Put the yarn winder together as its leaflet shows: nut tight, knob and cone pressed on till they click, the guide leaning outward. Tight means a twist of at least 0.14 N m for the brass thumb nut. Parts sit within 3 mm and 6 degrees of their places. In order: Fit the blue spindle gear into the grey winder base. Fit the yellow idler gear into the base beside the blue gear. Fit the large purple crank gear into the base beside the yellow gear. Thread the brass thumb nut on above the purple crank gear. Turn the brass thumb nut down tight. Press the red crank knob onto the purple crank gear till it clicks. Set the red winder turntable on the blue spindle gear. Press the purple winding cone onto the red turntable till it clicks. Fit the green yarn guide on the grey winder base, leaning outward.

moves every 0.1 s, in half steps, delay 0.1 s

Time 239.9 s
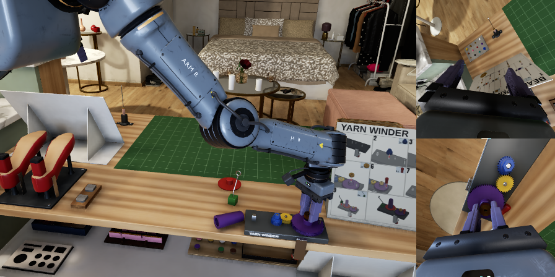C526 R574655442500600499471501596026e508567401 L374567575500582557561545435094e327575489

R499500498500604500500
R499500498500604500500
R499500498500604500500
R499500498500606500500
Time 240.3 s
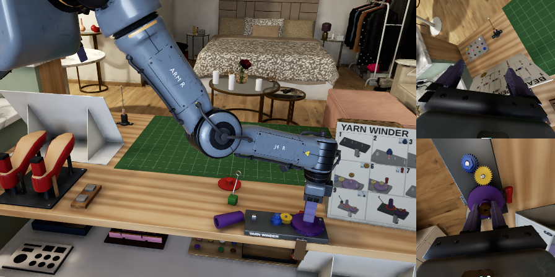C526 R574655442500600500548501588026e500573405 L374567575500582557562545435094e327574489

R499500498500606500500
R499500498500604500500
R500500497500604500500
R500498497500604500500
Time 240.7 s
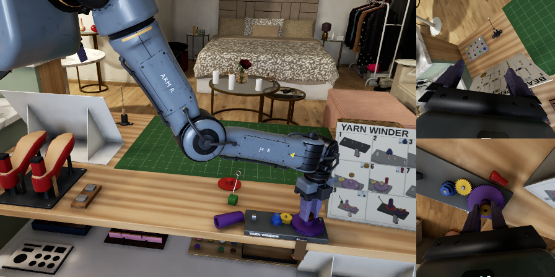C526 R574655442499600500597501526026e494576410 L374567575500582557561545435094e327574489

R499500498500598497510
R499500498500566500508
R499500498500530500500
R499500498500512500500
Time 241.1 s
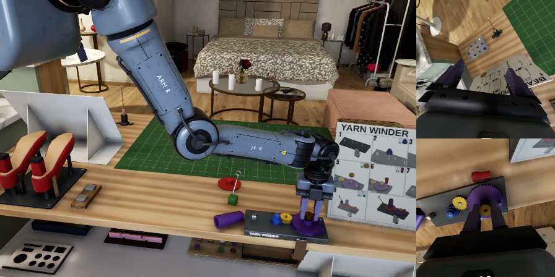C526 R574655442500600500597500476035e491577413 L375567575500582557561545435094e327575489

R500500500
hold
hold
hold
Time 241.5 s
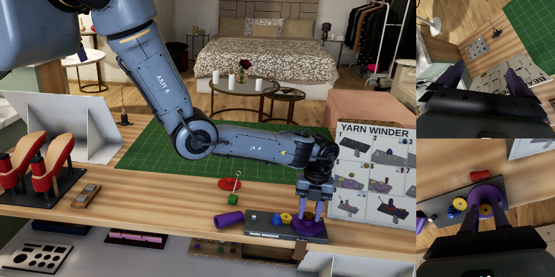C526 R574655442500600500597500474034e491577413 L374567575500583556561545435094e327575489

hold
R500500500500454500500
R500500500500410500500
R502500499500396500500e521492474
R500500500500394500500
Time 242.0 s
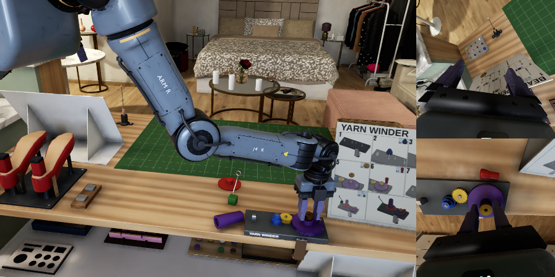C526 R574655442500600500596500528034e494576409 L374567575500583556561545435094e327574489

R499500498501396502500
R500500500501396502500
R500500500500396500500
R500498500498396501500
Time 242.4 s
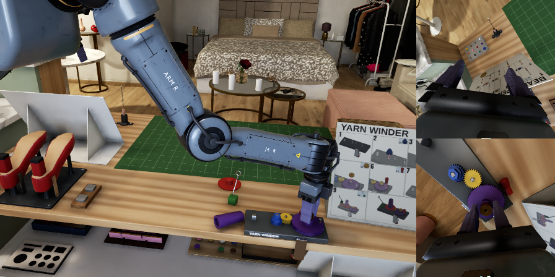C526 R574655442500600500546500589034e499573405 L374567575500583556562545435094e327574489

R500500500500396503500e543472484
R502500499501396502500
R502498499501396502500
R497500500500396503500
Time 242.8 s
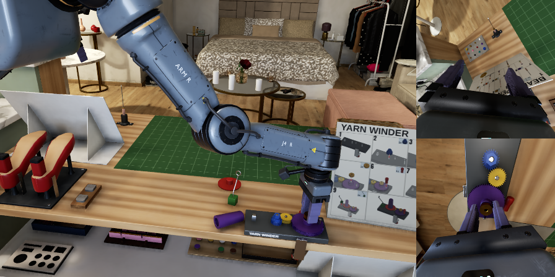C526 R574655441500600499467501594034e508567401 L374567575500583556561545435094e327574489

R500500500498396501500
R503500500500396500500
R500500500501398502500
R500498500500396503500
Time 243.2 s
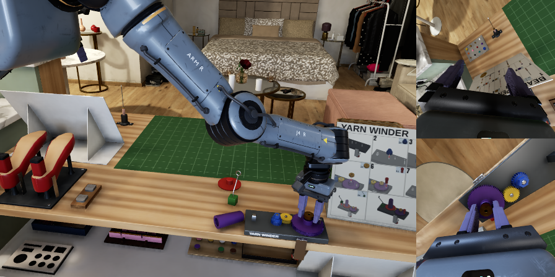C526 R574655441500600499409501541034e515562399 L374567575500583556561545435094e327574489

R500500500498396501500
R501500502500396500500
R500500500501396502500
R500498500501396502500
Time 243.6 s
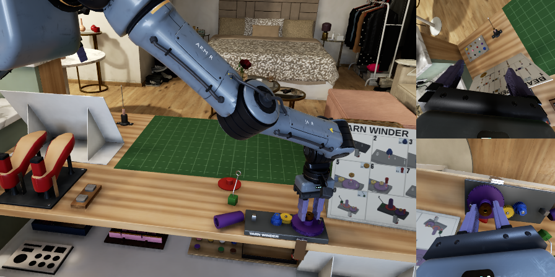C526 R574655441500600499407500463034e519557399 L374567575500583556561545435094e327574489

R500498500500396500500
R500500500500396500500
R500500500500396500500
R501500502500404500500
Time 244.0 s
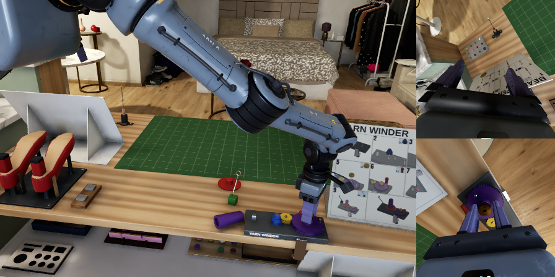C526 R574655441501600499454500411034e522553398 L374567575500583556561545435094e327574489

R501500502500440500500
hold
hold
R500500500500500500466
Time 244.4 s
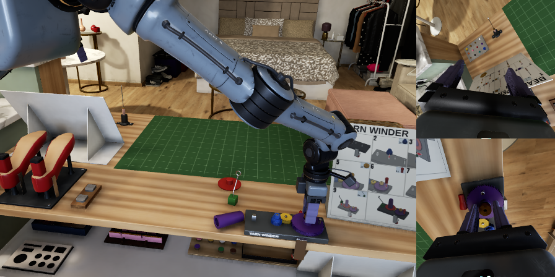C526 R574655442501600500489500401034e524551398 L374567575500583556561545435094e327574489

hold
hold
hold
hold
hold
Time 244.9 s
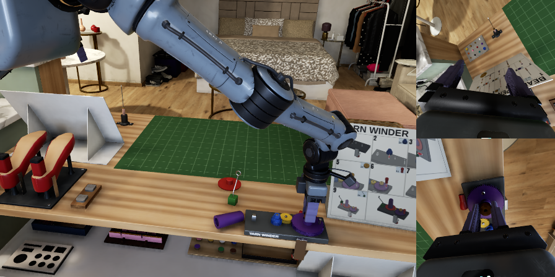C526 R574655442501600500489500401026e524551398 L374567575500583557562545435094e327574489

R499500498498508501500
R499500498498542501500
R499500498500580500500e486518498
R500500497500596500500
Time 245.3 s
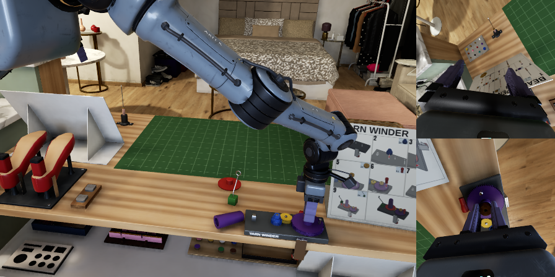C526 R574655442501600499458500409025e523553399 L374567575500583556561545435094e327574489

R500500497500598500500
R499500498500598500500
R499500498500598500500
R499500498500600500500
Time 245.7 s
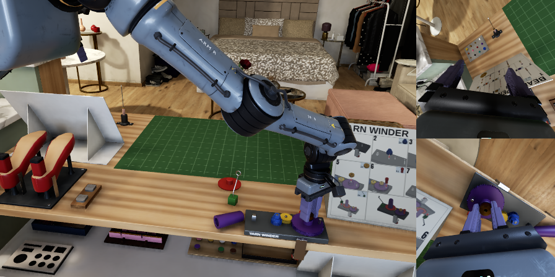C526 R574655442500600499407500463025e520557399 L374567575500582557562545435094e327574489

R499500498500600500500
R499500498500598500500e477524500
R499500498500598500500
R499500498500598500500
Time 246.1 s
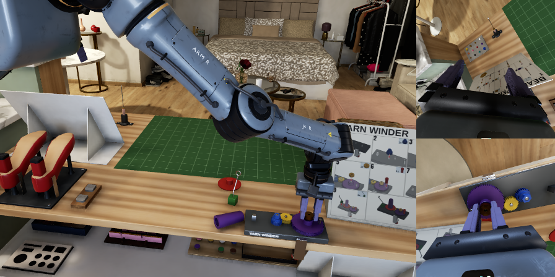C526 R574655442500600499408500538025e515561400 L374567575500583556562545435094e327575489

R499500498500598500500
R499500498500598500500
R499498498499598498500
R499498498499598498500
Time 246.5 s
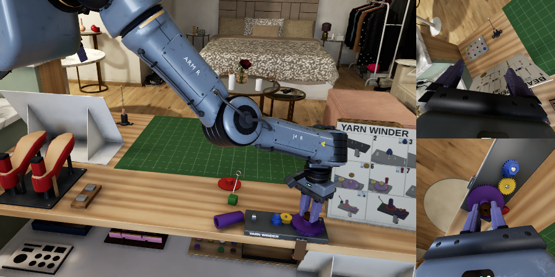C526 R574655442500600499459501591025e510566401 L374567575500582557562545435094e327575489

R499498498500598500500
R499498498500598500500
R499498498500598500500
R499498498500600500500
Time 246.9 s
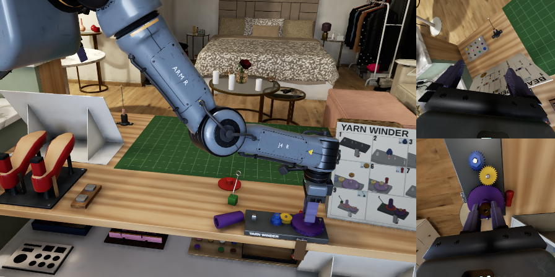C526 R574655442500600500533501594025e502572404 L374567575500582557562545435094e327575489

R499498498500600500500
R499498498500598500500
R499498498500598500500
R499498498500598500500
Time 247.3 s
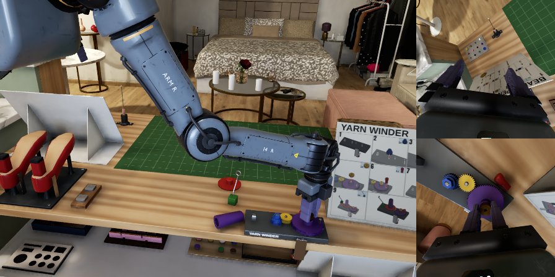C526 R574655442500600500589500545025e495575408 L374567575500582557562545435094e327575489

R499498498500596500500
R499498498499580498500
R499498498499560498500
R498500501500542500500
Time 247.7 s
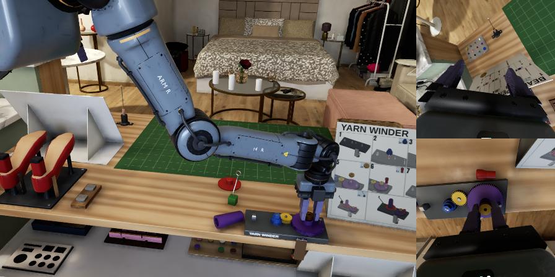C526 R574655441500600500599500487026e491577412 L375567575500583556561545435094e327575489

R500500503500526500500
R500500503500512500500
hold
hold
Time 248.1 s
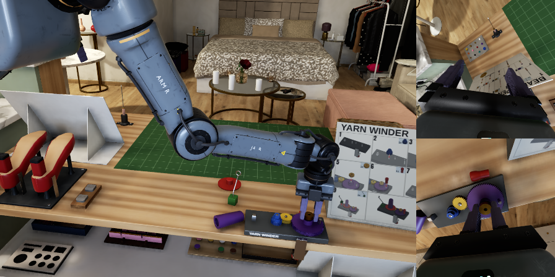C526 R574655441500600500597500475026e491577413 L374567575500583556561545435094e327575489

hold
R501500502500508500500
R501500502500514500500
R500500500500516500500
R500500500500516500500
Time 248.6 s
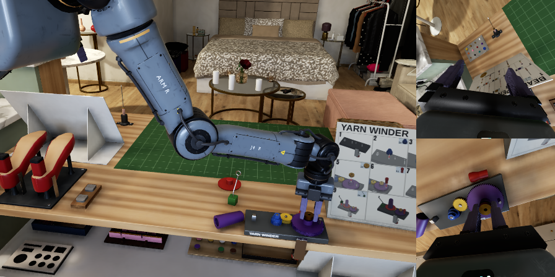C526 R574655442500600500595500467026e491577413 L374567575500583556562545435094e327575489

hold
hold
R500500500500502500511
hold
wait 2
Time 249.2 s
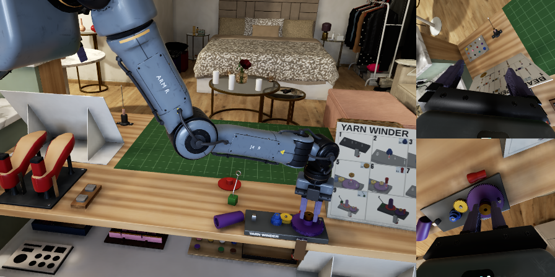C526 R574655442500600500593500464025e491577414 L374567575500583556561545435094e327575489

hold
hold
R500498500
R500492500
R500484500500500500523
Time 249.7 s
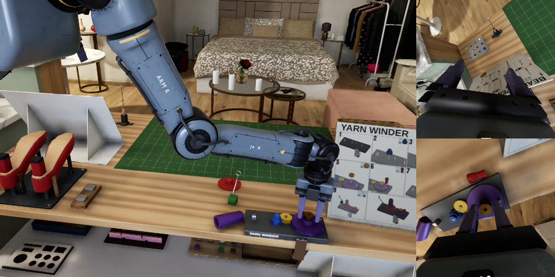C526 R574655442500600500593500463036e491577414 L374567575500583556561545435094e327575489

R500472503
R502462506502500499500
R505466519508496497500
R508480534512494496500
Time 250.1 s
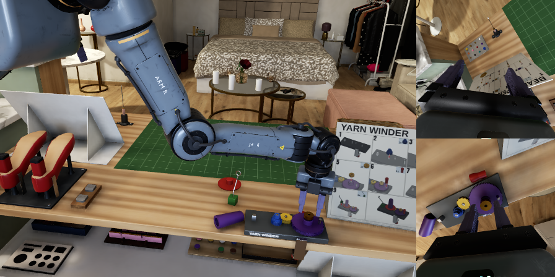C526 R574648443501600501593500464048e489578414 L374567575500583556561545435094e327575489

R513506550519492495500
R515528559524488495500e510488530
R512538556524488492500
R511536544521490491500
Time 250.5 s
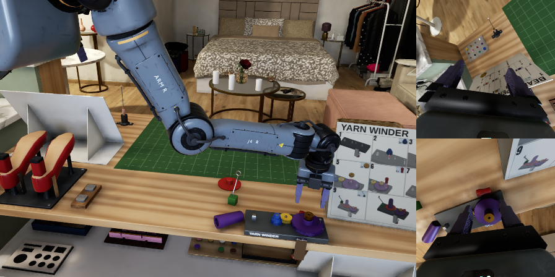C526 R577651454504599517596501471059e490575420 L374567575500582557561545435094e327574489

R507530530516492495500
R507518515510496497500
R504508505
R498504501
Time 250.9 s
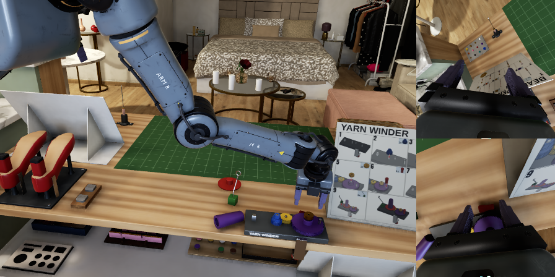C526 R579656459507596527597500475059e493574422 L374567575500583556561545435094e327574489

hold
hold
hold
R500502500496498501500
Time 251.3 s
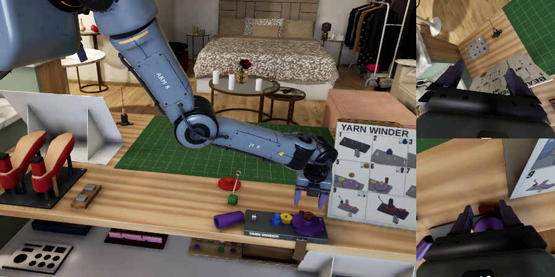C526 R579657460507596527597500475059e492574422 L374567575500583556561545435094e327574489

R497506500490496503500
R497512500484494502500
R497520500481492502500
R497530500487494503500
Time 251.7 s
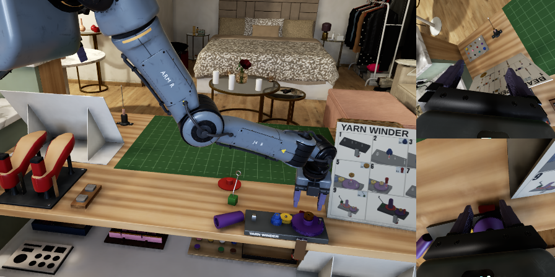C526 R578660460504599517598499480059e496572422 L374567575500583556561545435094e327574489

R499536498494498502500
R499528498497500500500
R499518498497500500460
R500510500500500500460
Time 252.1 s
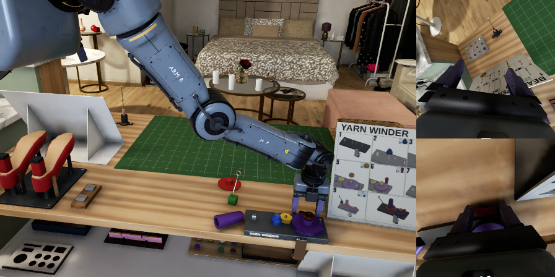C526 R577666459503599513598500481059e501569423 L374567575500583556561545435094e327574489

R503504500500500500460
R500502500500500500500
R498500501500500500460
R498500501500500500460
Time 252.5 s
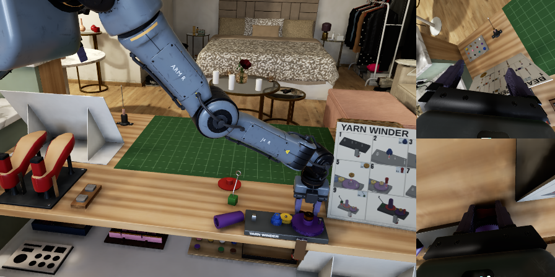C526 R578666459503599513598500481042e502568423 L374567575500583556561545435094e327574489

R500500500500500500490
R502500499500500500490
R500500500500500500490
R500500500
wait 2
R500492500
R500482500
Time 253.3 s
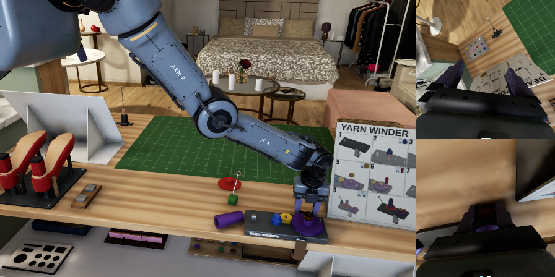C526 R578666459503599513598500481042e501569423 L374567575500583556561545435094e327574489

R497470502500498500500
R494458505500496500500
R483458511500488500500
R472466519500480500500
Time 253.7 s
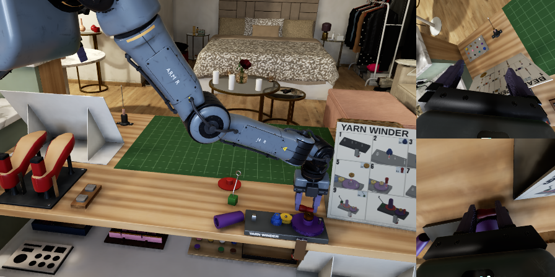C526 R577658460503599513599499483042e495573422 L374567575500583556561545435094e327574489

R462480526500472500500
R457490533501468502500
R454502532500464503500
R456510531498464501500e490504497
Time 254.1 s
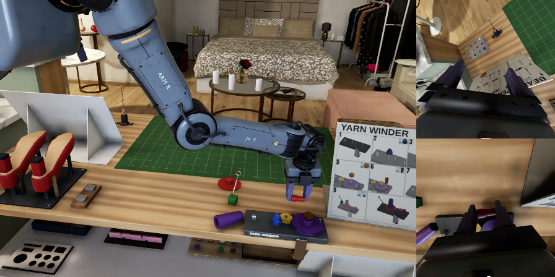C526 R568655466500599514600499505042e489576422 L374567575500583556561545435094e327574489

R462514526500468500500e495504496
R472518519501474502500
R483516513501482502500
R490510507502488499500
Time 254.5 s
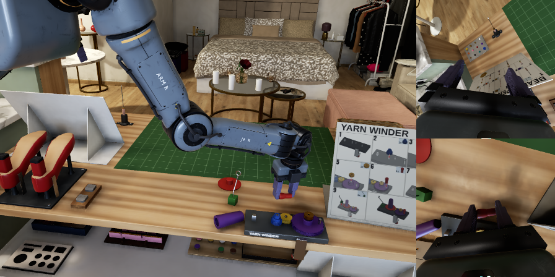C526 R561658472496599513596500528042e488576422 L374567575500583556561545435094e327574489

R495504504
hold
hold
hold
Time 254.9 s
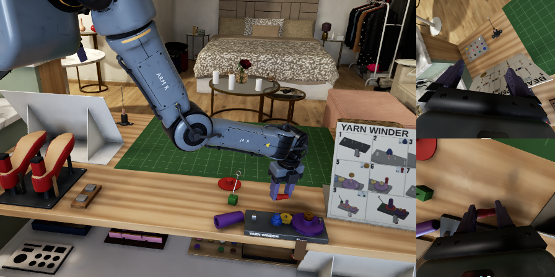C526 R560659473496599513595499531042e488576422 L374567575500583556561545435094e327574489

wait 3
R500504500
R500508500
R500510500
R500510500
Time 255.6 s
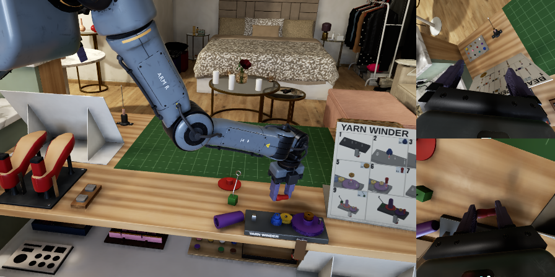C526 R560660473496599513595499531042e489576422 L374567575500583556561545435094e327574489

R500510500
R500512500
R502512499
R502510499
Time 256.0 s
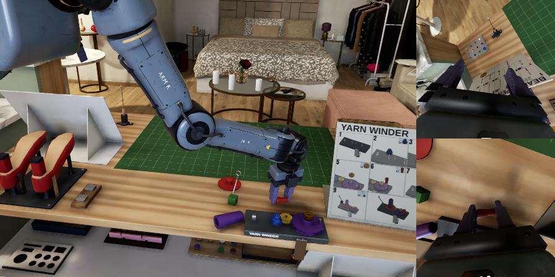C526 R560663472496599513595499531042e490575422 L374567575500583556561545435094e327574489

R500510500
R501510502
R500512500
R500512500
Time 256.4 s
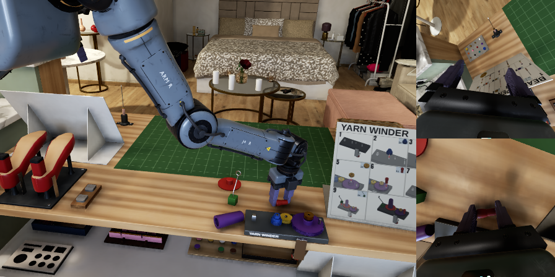C526 R560665473496599513595499531042e491574423 L374567575500583556561545435094e327574489

hold
R500502500
hold
hold
R500502500498500501511
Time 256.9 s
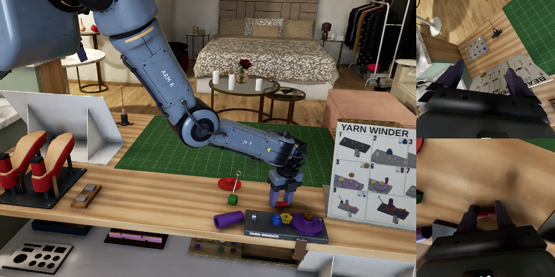C526 R560666472496599513595499531042e492574423 L374567575500583556561545435094e327574489

hold
hold
hold
hold
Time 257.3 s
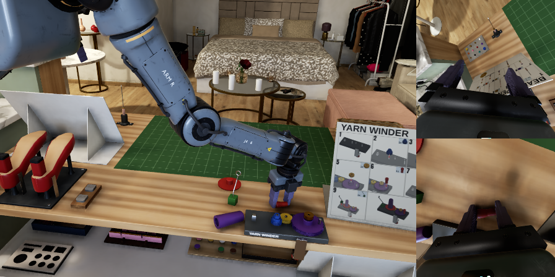C526 R560666472496599513595500531047e492574423 L374567575500583556561545435094e327574489

hold
R500496500
R500490500
R500482500
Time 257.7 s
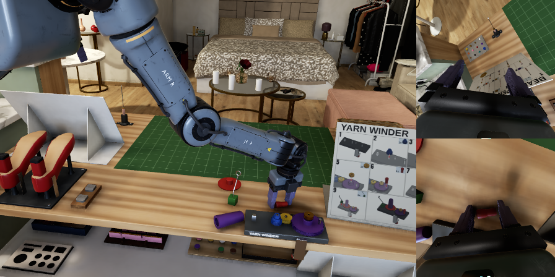C526 R560666472496599513595500531053e492574423 L374567575500583556561545435094e327574489

R500468500502498499500
R499456498499496498494
R498456497496492495500
R499462498497486492500
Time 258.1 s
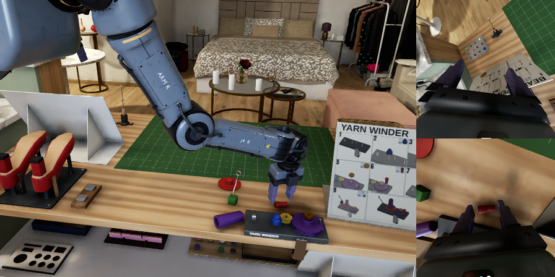C526 R560658472497599512594499533053e487577421 L374567575500583556561545435094e327574489

R496476495494478489500
R496488495491472484500
R496496495489470483500
R495498494491470484500
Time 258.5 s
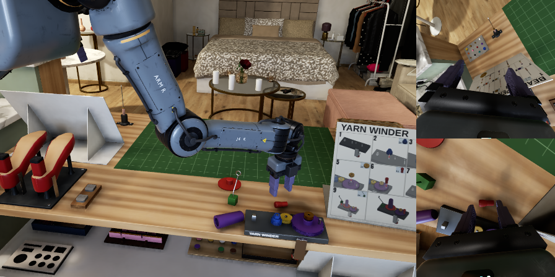C526 R559653471505600507586492550047e485579415 L374567575500583556561545435094e327574489

R495498494492468483500
R498498494492468483500e510502457
R496498495491468484500
R499496496489468483500
